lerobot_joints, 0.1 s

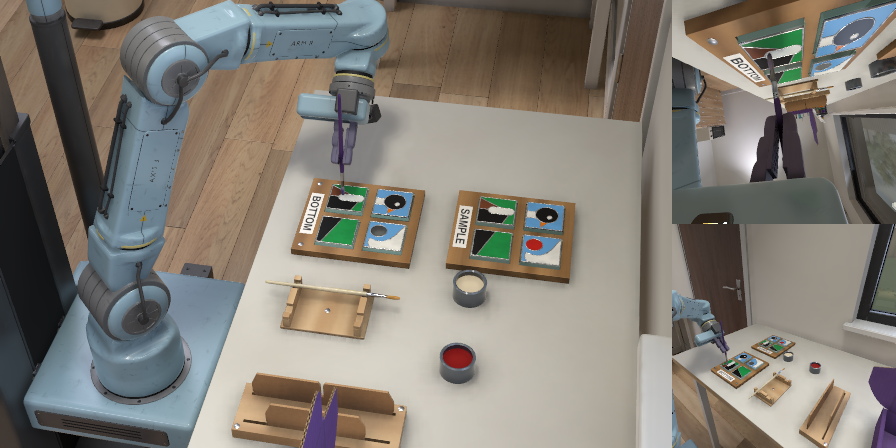R joints -47 14 -2 97 -84 134 86, 378 173 96, 1 -76 -65, 100 1 0, 6. Torso joints 200. Camera 672 -1070 1193, -17 70 -70, 98 21 -3
{"j1.pos": -46.9, "j2.pos": 13.5, "j3.pos": -2.0, "j4.pos": 96.8, "j5.pos": -83.6, "j6.pos": 133.8, "j7.pos": 86.0, "grip.pos": 8, "t1.pos": 199.6}

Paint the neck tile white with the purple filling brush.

{"j1.pos": -45.7, "j2.pos": 15.6, "j3.pos": -2.9, "j4.pos": 93.9, "j5.pos": -84.0, "j6.pos": 133.0, "j7.pos": 84.4, "grip.pos": 0, "t1.pos": 199.5}
